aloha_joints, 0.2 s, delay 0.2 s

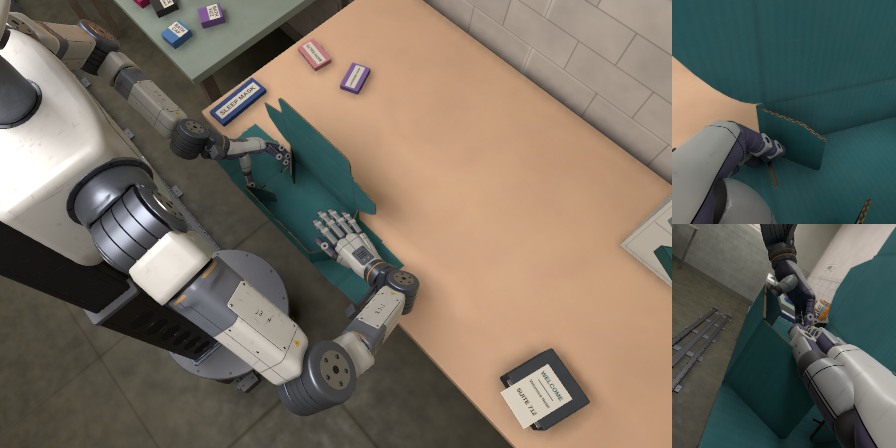R joints 12 59 -53 76 -38 64 63, 335 -273 806, -8 50 -86, 11 86 49, 28, tips 50 105 74, 27 143 96, 4 153 102, -17 144 97, -40 122 85. L joints 28 37 -91 115 -18 -54 118, 343 -14 836, 2 -55 -83, -100 -3 0, 95, tips 18 7 123, 21 -101 126, 4 -106 126, -12 -106 121, -27 -101 104. Torso joints 816. Camera 140 -618 1933, 20 33 -92, 75 -66 -7
[0.482, 0.641, -1.584, 2.015, -0.312, -0.947, 2.052, 0.99, 0.018, 0.007, 0.123, 0.021, -0.101, 0.126, 0.004, -0.106, 0.126, -0.012, -0.106, 0.121, -0.027, -0.101, 0.104, 0.209, 1.028, -0.921, 1.333, -0.658, 1.121, 1.099, 0.29, 0.050, 0.105, 0.074, 0.027, 0.143, 0.096, 0.004, 0.153, 0.102, -0.017, 0.144, 0.097, -0.040, 0.122, 0.085, 0.816]

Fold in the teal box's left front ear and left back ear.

[0.468, 0.698, -1.574, 2.015, -0.354, -0.854, 2.115, 1.00, 0.017, 0.008, 0.122, 0.022, -0.108, 0.124, 0.004, -0.106, 0.126, -0.012, -0.106, 0.121, -0.028, -0.104, 0.102, 0.215, 1.004, -0.941, 1.298, -0.681, 1.115, 1.113, 0.33, 0.056, 0.101, 0.077, 0.027, 0.143, 0.097, 0.005, 0.154, 0.102, -0.017, 0.145, 0.098, -0.042, 0.117, 0.091, 0.815]
